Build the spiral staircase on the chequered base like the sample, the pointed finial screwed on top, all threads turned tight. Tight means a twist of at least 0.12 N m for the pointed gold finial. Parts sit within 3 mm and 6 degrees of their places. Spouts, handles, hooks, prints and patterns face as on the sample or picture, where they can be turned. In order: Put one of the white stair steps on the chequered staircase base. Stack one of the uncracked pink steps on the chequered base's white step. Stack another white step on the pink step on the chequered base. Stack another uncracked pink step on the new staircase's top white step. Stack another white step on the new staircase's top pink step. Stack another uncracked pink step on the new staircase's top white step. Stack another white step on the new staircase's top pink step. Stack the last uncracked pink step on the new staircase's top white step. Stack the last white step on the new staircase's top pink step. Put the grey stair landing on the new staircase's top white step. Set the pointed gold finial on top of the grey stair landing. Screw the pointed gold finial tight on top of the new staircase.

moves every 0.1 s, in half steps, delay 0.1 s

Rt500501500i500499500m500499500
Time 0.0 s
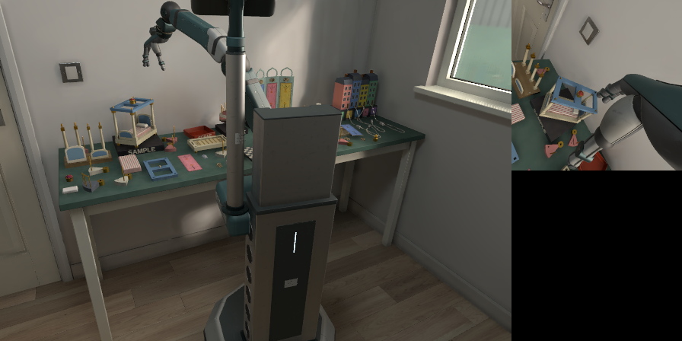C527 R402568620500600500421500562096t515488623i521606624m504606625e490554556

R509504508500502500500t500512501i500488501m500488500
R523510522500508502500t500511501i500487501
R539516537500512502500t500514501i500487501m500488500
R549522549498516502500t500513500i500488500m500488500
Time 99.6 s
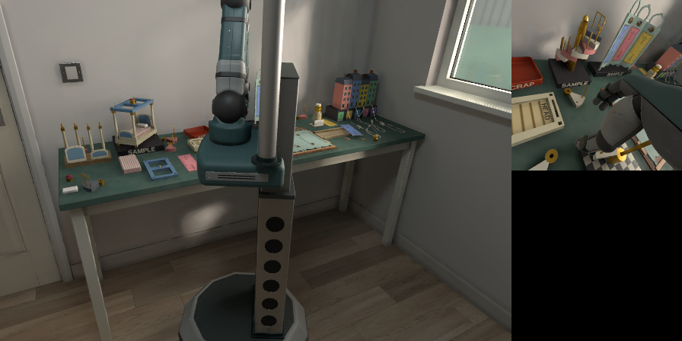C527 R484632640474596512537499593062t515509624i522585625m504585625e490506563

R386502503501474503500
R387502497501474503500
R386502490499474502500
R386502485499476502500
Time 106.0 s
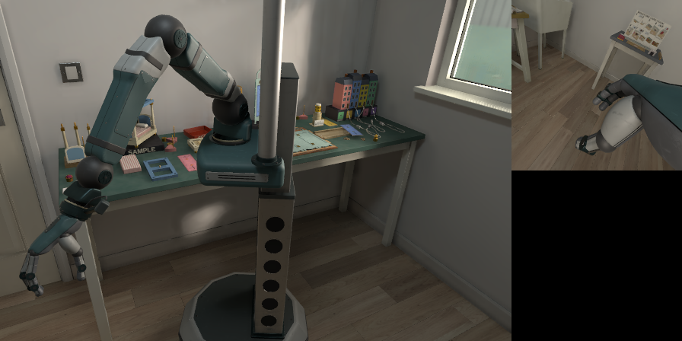C527 R410636385519594470416500446062t515508624i522585625m504585625e455524470

R501500498
R511500492500498500500
R521500486500496500500
R517500488
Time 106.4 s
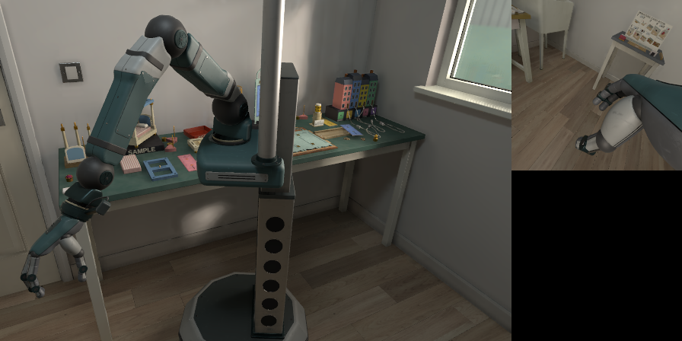C527 R412636384519594470417500445062t515508624i522585625m504585625e455524469

hold
R502500501500500500500
hold
hold
B496500501
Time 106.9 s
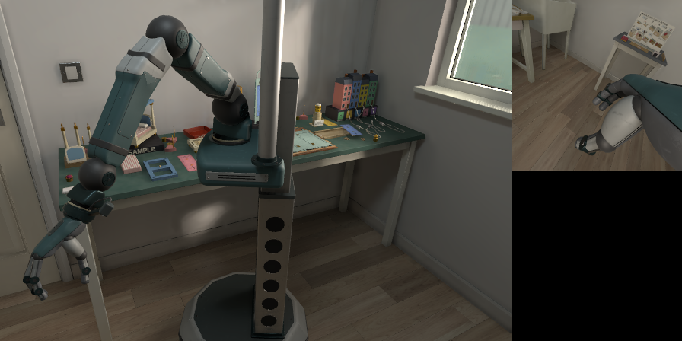C527 R413636383520593470417500444062t515508624i522585625m504585625e456524469

B490500501
B482500503
B475500505
B468500507
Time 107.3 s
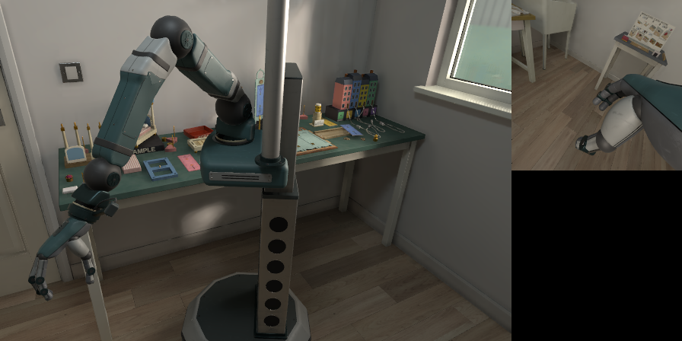C527 R417637383520593470417500444062t515509624i522585625m504585625e460524469

B462499509
B456499509
B450499507
B445499507
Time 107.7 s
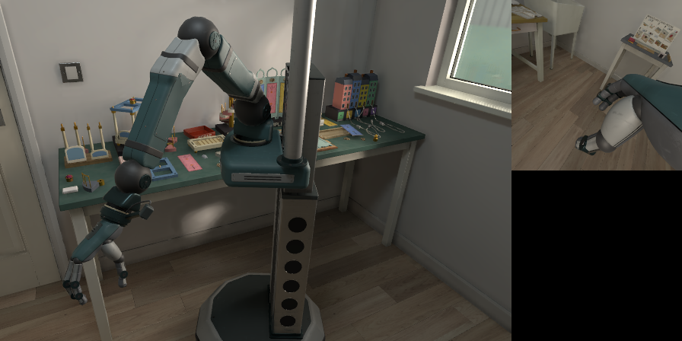C527 R437637381520593471418500442062t515508624i522585625m504585625e477524468

B441499508
B437499507
B434499508
B431499508
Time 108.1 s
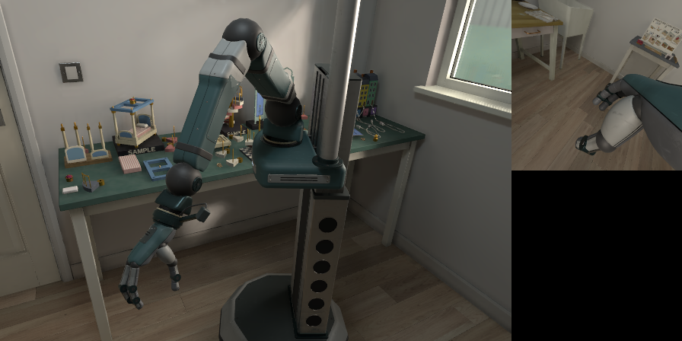C527 R466637380521593471420500440062t515508624i522585625m504585625e505524467

B430499508
B429499508
B429499509
B430499509
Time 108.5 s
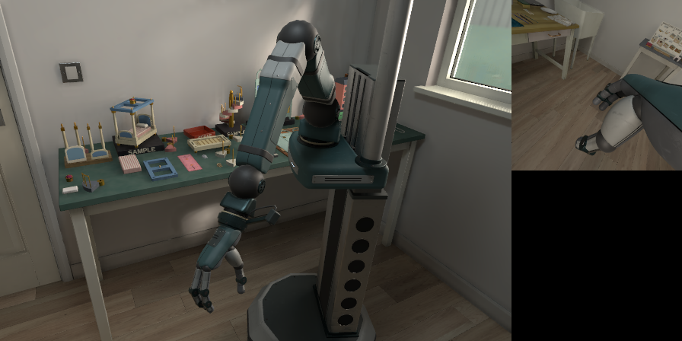C527 R501636379522593472421500438062t515508624i522585625m504585625e537524468

B432499508
B434500508
B437500507
B440500509
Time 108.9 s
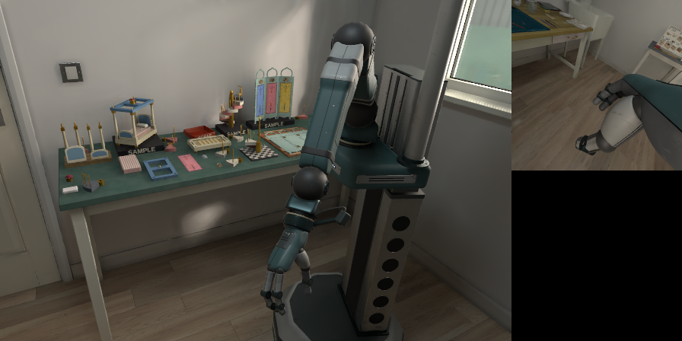C527 R536636379522593473423500436062t515508624i522585625m504585625e569524469

B444499509
B449500508
B455500505
B462500505
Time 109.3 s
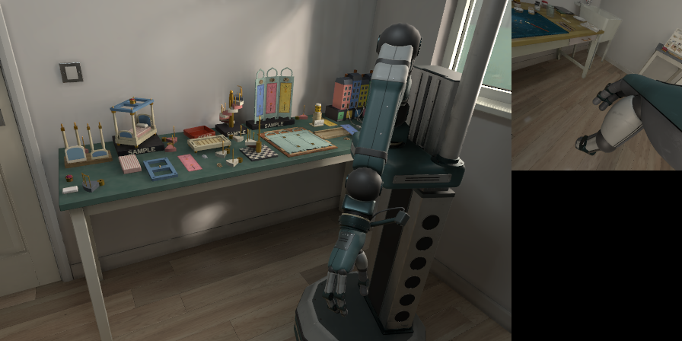C527 R565636380523594473425500434062t515508624i522585625m504585625e595524471

B468500505
B474500504
B481500503
B488500502
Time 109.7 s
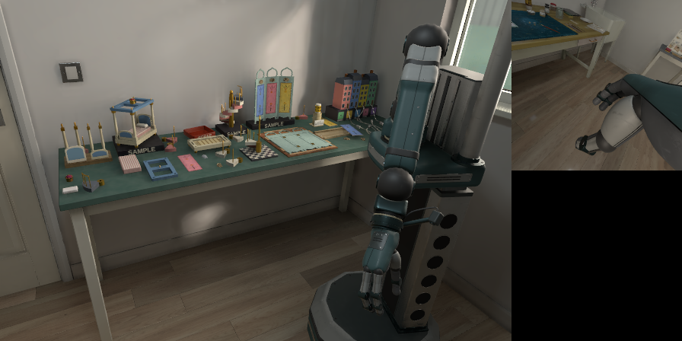C527 R581636381523593473426500433062t515508624i522585625m504585625e611524472

B495500500
B500500495
B501500488
B501500479
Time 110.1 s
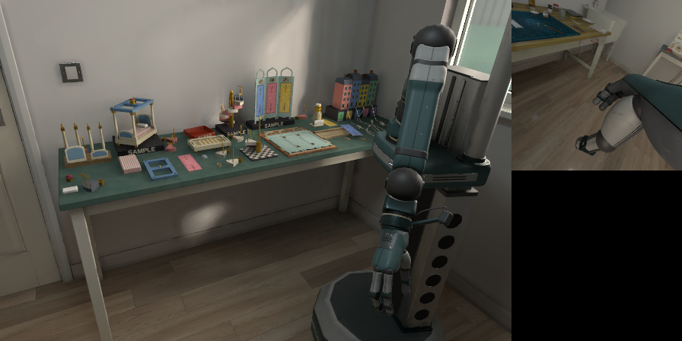C527 R584636382523593473426500433062t515508624i522585625m504585625e614524473

R500498500 B501500471
B501500464
R497500501 B501500457
R499500502 B502500450
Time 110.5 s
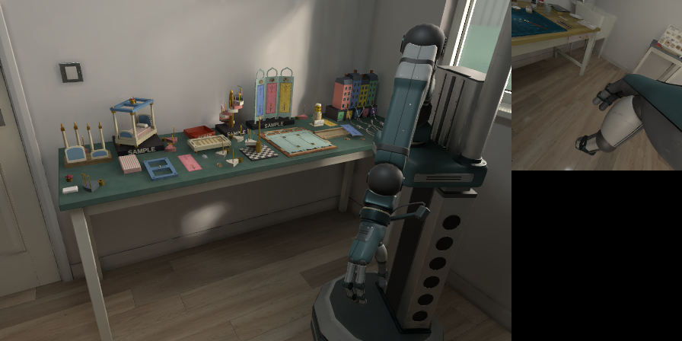C527 R571636388521593472420500440062t515508624i522585625m504585625e609524476

B502500444
B502500438
R499500502 B503500433
B503500429
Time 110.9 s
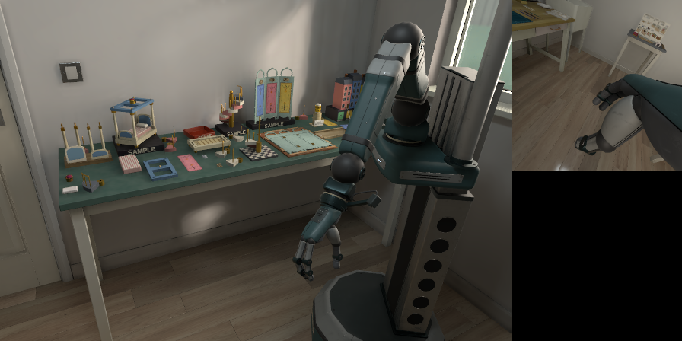C527 R547636404516594468411500454062t515508624i522585625m504585625e599524484

B503500425
B503500422
B503500420
B502500419
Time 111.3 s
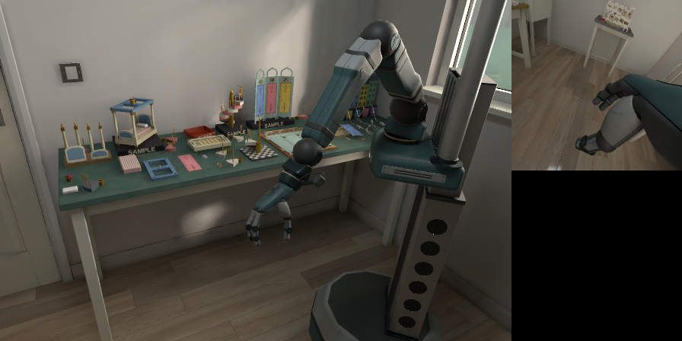C527 R519636432508594466403500476062t515508624i522585625m504585625e588524498

B503500418
B503500419
B503500420
B503500422
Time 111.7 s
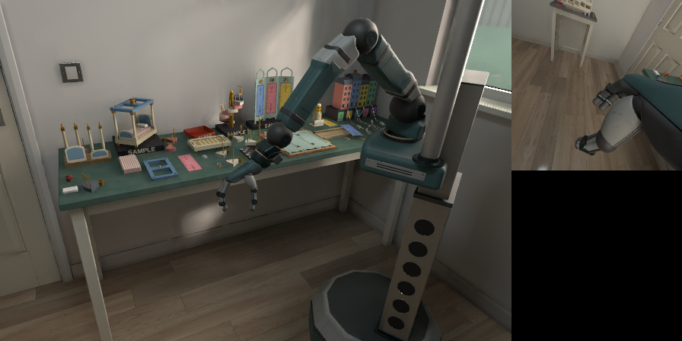C527 R496636468500594465400500500062t515508624i522585625m504585625e580524516

B503500425
B502500428
B502500433
B502500439
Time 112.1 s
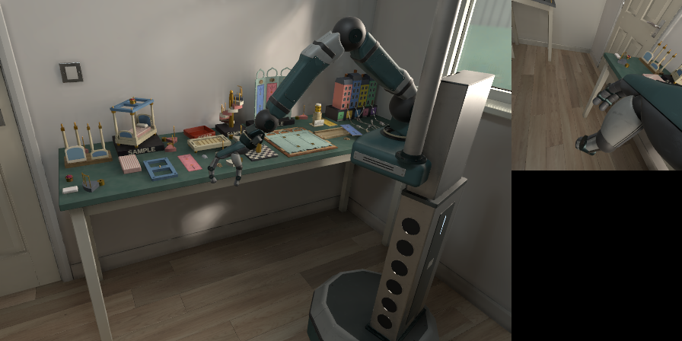C527 R485637507491594466403500524062t515508624i522585625m504585625e577524533

B502500445
B502500450
B502500457
R500498500 B502500465
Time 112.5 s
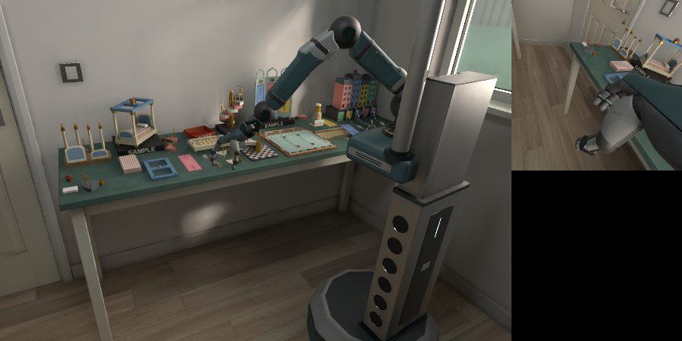C527 R482636536486594468408500540062t515508624i522585625m504585625e577524546

B501500473
R501500497 B501500480
B500500489
hold
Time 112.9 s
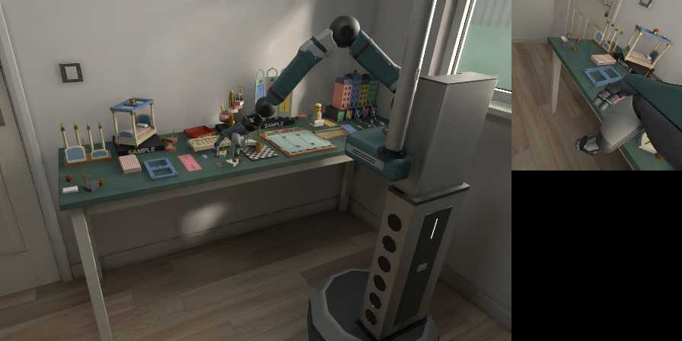C527 R482636551483593469412500548062t515508624i522585625m504585625e578524553

hold
hold
hold
B501500500
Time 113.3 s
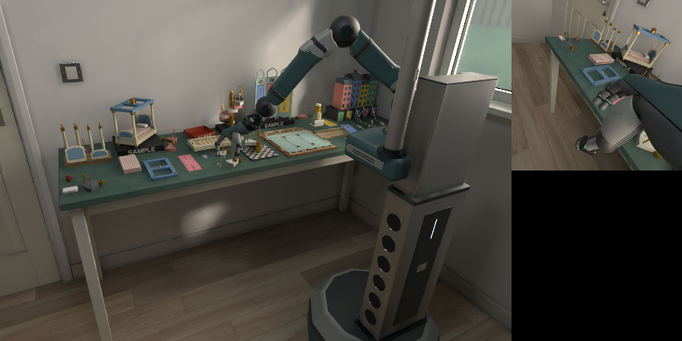C527 R482636552483593469413500549062t515508624i522585625m504585625e578524553

B506500499
R500500500 B515500499
B525500499
B535500498
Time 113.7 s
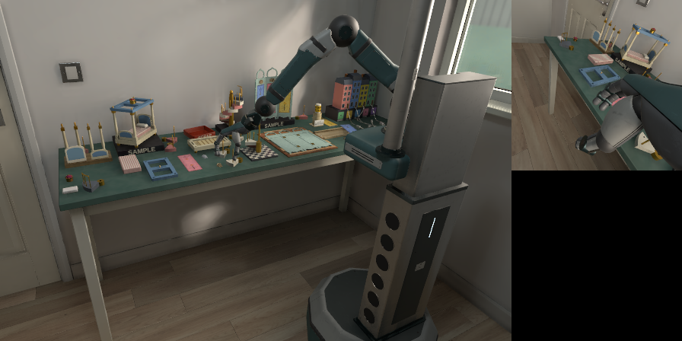C527 R481636554482594469413500549062t515508624i522585625m504585625e577524556

B543500497
B550500496
B555500496
B561500497
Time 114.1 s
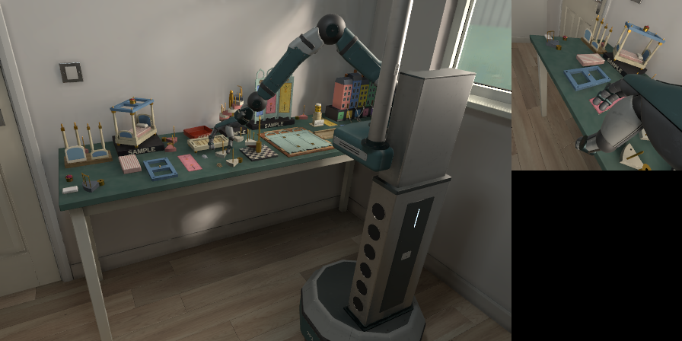C527 R473636572482593469413500549062t515508624i522585625m504585625e569524573

B565500497
B567500497
B568499496
B567499497
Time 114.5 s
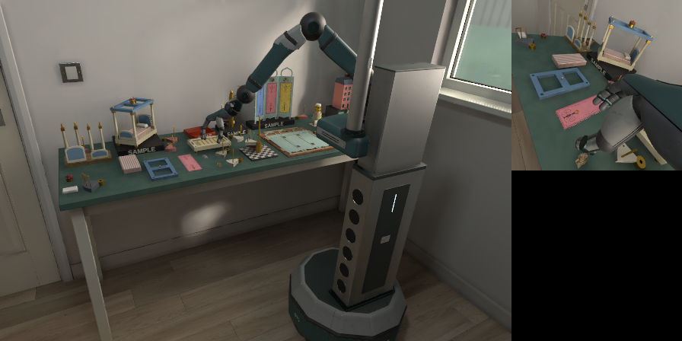C527 R461637599482593469413500550062t515508624i522585625m504585625e557524598

B565500499
B562500499
B558500497
B552500497
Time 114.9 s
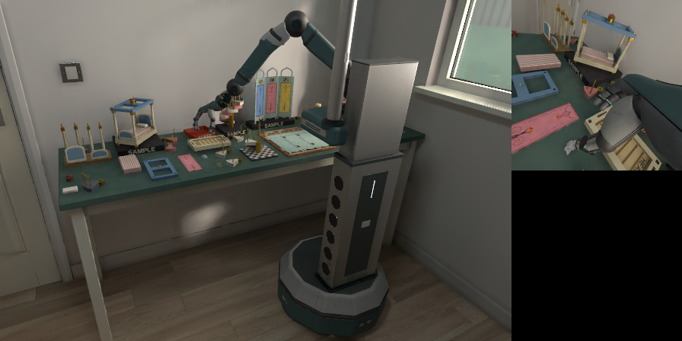C527 R448636626482593469414500550062t515508624i522585625m504585625e544524625

B545500498
B537500498
B528500499
B519500499
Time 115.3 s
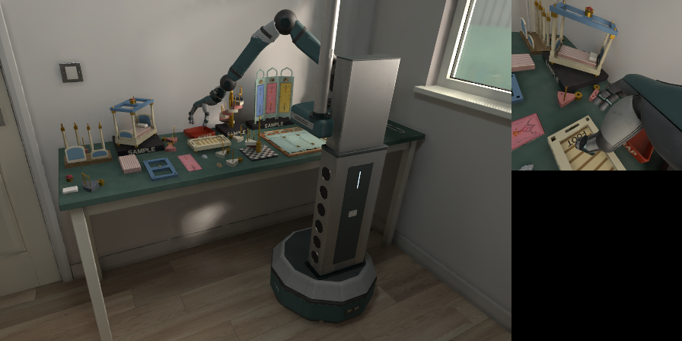C527 R440637646482593469414500551062t515508624i522585625m504585625e536524644

B510500500
hold
hold
hold
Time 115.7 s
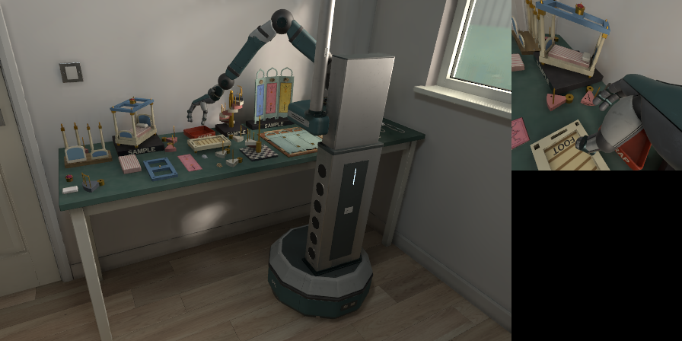C527 R438637651482593470414500551062t515508624i522585625m504585625e533524649

hold
R497500500
R483500498
R465500497
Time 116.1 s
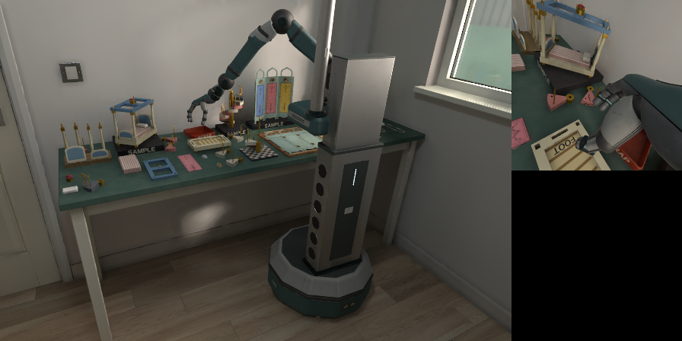C527 R437636651482593470414500551062t515508624i522585625m504585625e533524649

R446502496500498500500
R432502495
R424502494500498500500
R421502493
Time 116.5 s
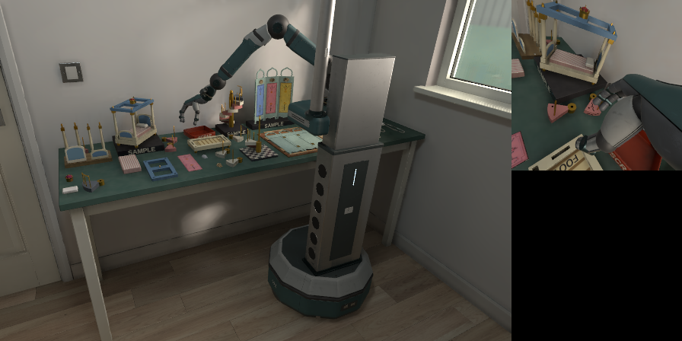C527 R426637650482593469414500550062t515508624i522585625m504585625e528530649

R428502493501498502500
R441500493501498502500
R455500494
R468500497
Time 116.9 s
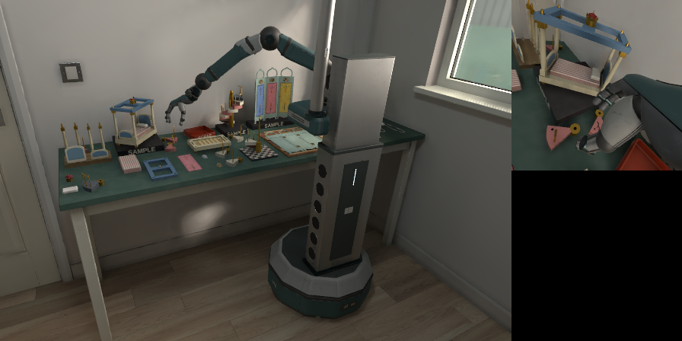C527 R411637648483594469413500549062t515508624i522585625m504585625e521542648

R483500498
hold
hold
R500498500500500500500
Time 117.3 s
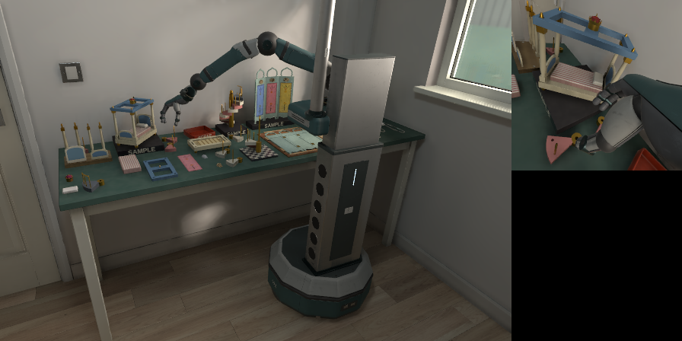C527 R406638647483593469412500548062t515508624i522585625m504585625e519546648

hold
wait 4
R501498502
hold
hold
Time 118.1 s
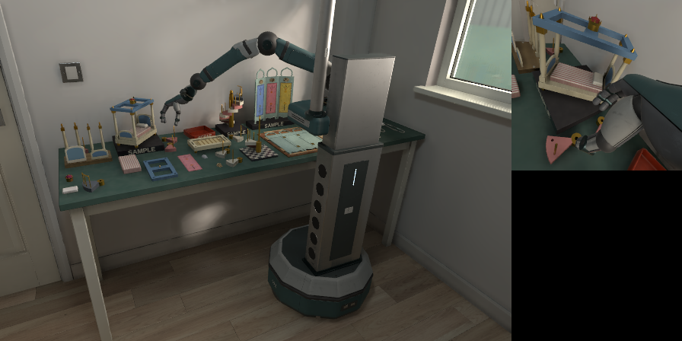C527 R406637647483594469413500548062t515508624i522585625m504585625e519546648

hold
R499514498
R498532497
R498544497
R498548497
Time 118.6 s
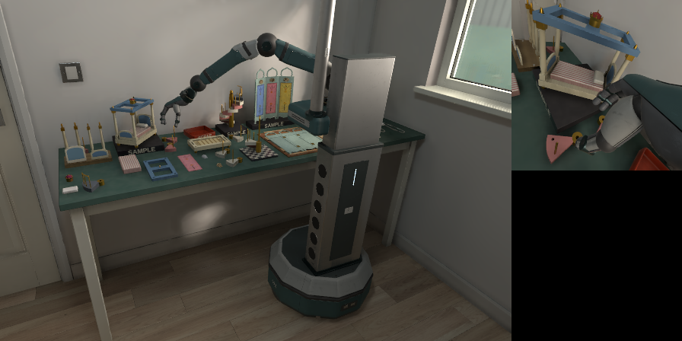C527 R406641647483593469412500548062t515508624i522585625m504585625e518548648

R496554495
R495558497501498502500
R496558498
R498550497
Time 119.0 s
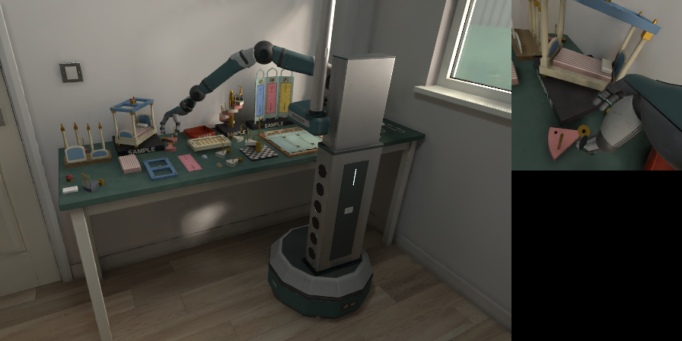C527 R405653646483594469412500548062t515508624i522585625m504585625e515557648

R500540497
R500532500
R503530500
R502534499i499502500
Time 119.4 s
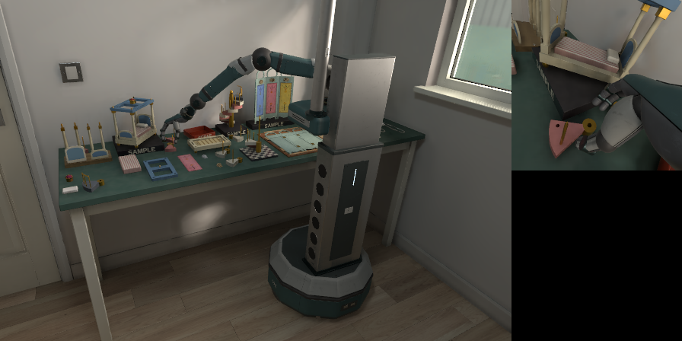C527 R404660646481593469412498547061t515508624i522584625m504585625e513563648

R503534498i498503500
R505534496
Ri497505501
Ri496505501
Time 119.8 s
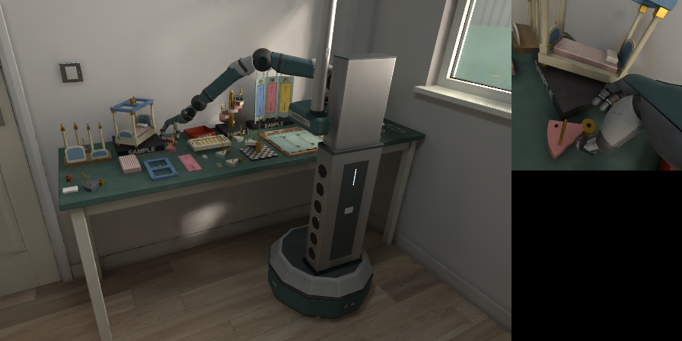C527 R404660646479593469412496548061t515508624i523583624m504585625e513563648

Ri496506502
Ri495506501
Ri496507501
R502534499i495508500
hold
R504532499i496509500
R504524499i496510500
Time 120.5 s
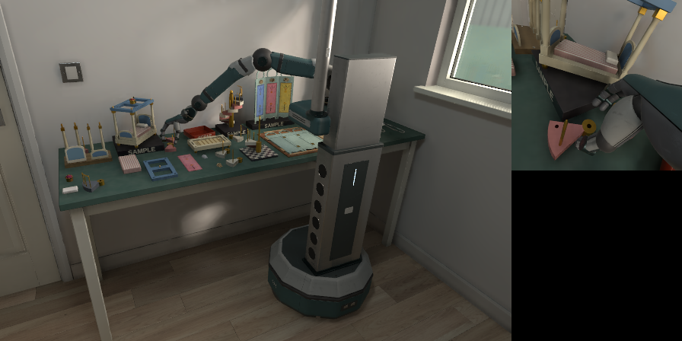C527 R404660646478593469412495547060t515508624i521582625m504585625e513563648

R503512500t500504500i498503500m500496500
R501502502t501506500i499497500m500498500
R498490501t501514499i501488499m500496499
R504480499t501521497i501482498m500494498
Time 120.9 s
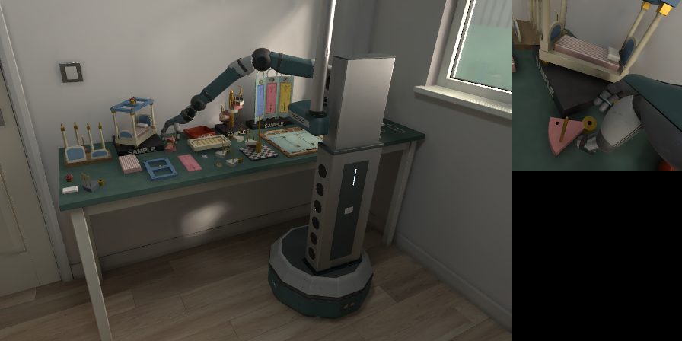C527 R405661646482593469412498547058t515511624i519586626m504583626e513563648

R508486494t500498500i501500500m500499500
R503496495
R503498498
hold
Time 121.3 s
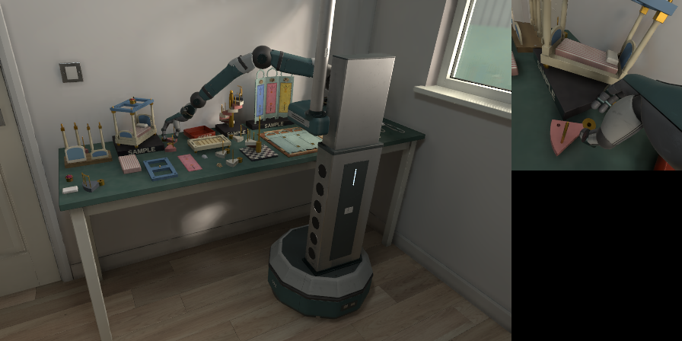C527 R405658646483593469412500547046t515518624i521578625m504580625e514560647

hold
hold
hold
hold
R502508499
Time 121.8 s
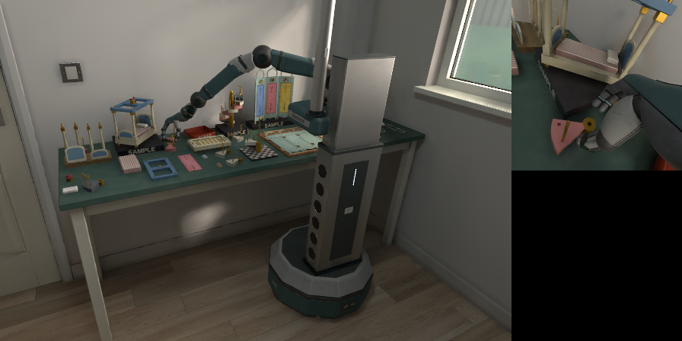C527 R406658645483593469412500547053t515513624i521581625m504581625e514560647

R500518500
R500520500
R500518500500500500500
R500518500
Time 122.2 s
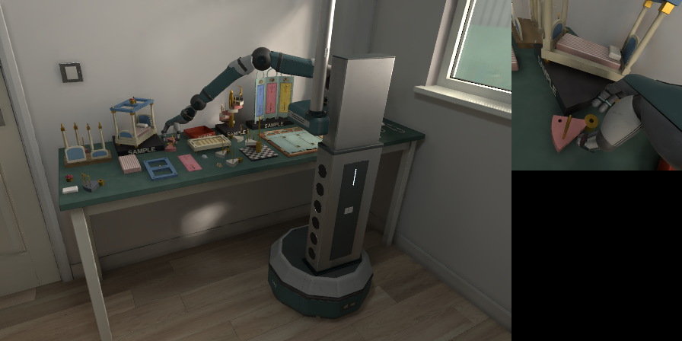C527 R406662645483593469412500547053t515513624i521581625m504581625e514562647

R501516502
R501510502
hold
hold
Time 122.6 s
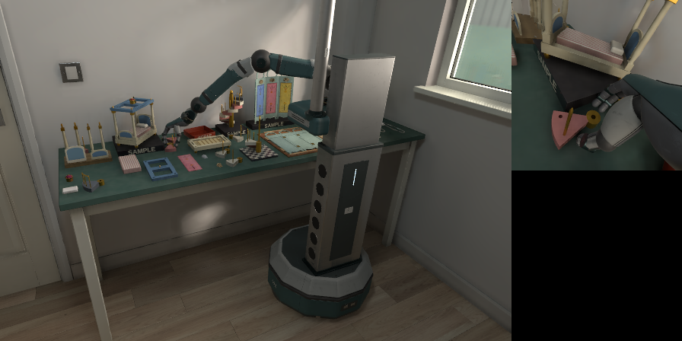C527 R406664645483594469412500547053t515513624i521581625m504581625e513565647

hold
Rt500505500i500495500m500495500
hold
Rt500505500i500495500m500495500
Rt500504500i500495500m500495500
Rt500504500i500495500m500495500
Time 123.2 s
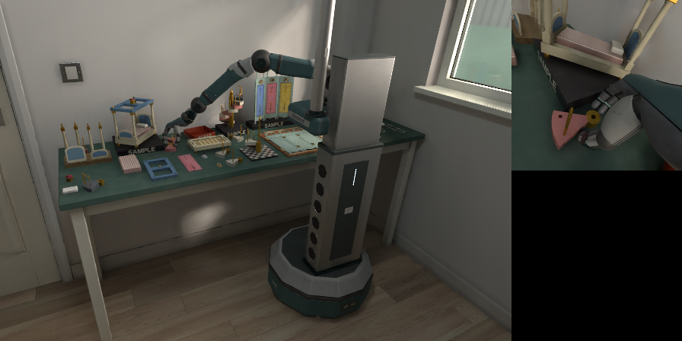C527 R406664645483594469412500547045t515517624i521576625m504577625e513565647

Ri500495500m500495500
Rt500504500i500495500m500495500
Rt500504500i500495500m500495500
Rt500504500i500495500m500495500
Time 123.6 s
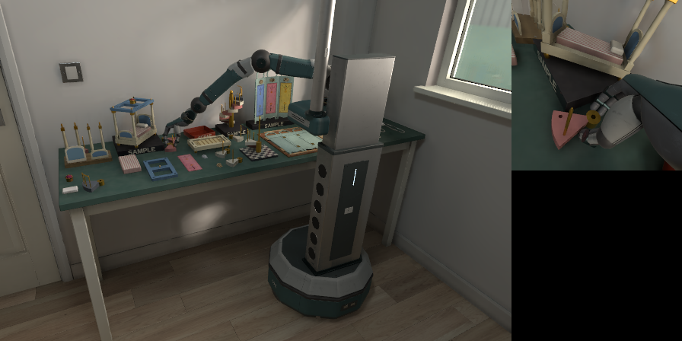C527 R406664645483594469412500547035t515521624i521571625m504571625e513565647

Rt500504500i500494500m500495500
Rt500504500i500494500m500495500
Rt500504500i500494500m500495500
Rt500504500i500494500m500495500
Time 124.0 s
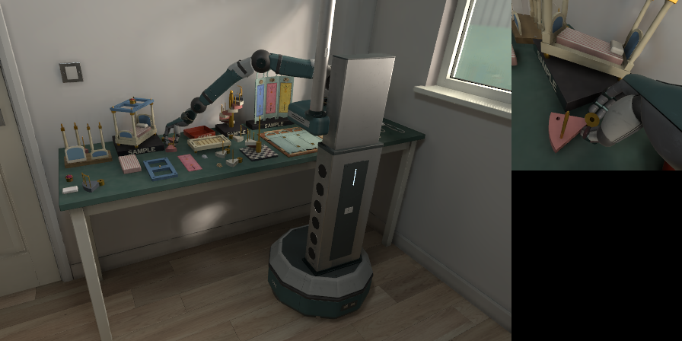C527 R406664645483594469412500547024t515525624i521564626m504565625e513565647

Rt499500500i500499500m500495500
Ri500500499m500495500
Rt500503500i500496499m500499500
Rt501513497i500490497m500498498
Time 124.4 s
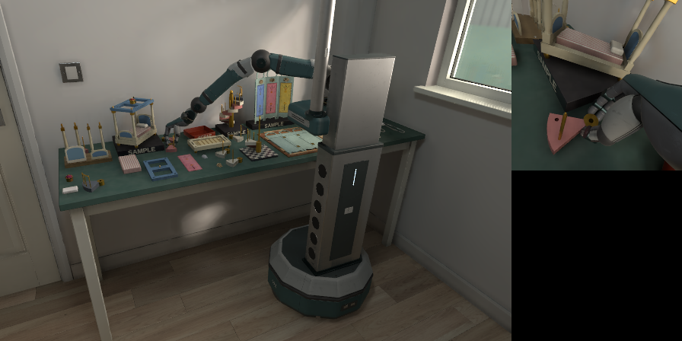C527 R406664645483593469412500547021t515525625i521562626m504560626e513565647

Rt502521494i499486496m500496497
Rt502523493i499485495m500494497
hold
hold
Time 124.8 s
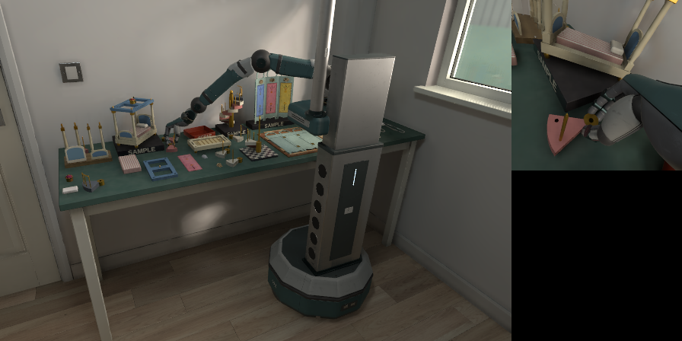C527 R406664645483594469412500547018t515527624i521561626m504560625e513565647

hold
R500488500i499484495
R500472500
R500454500
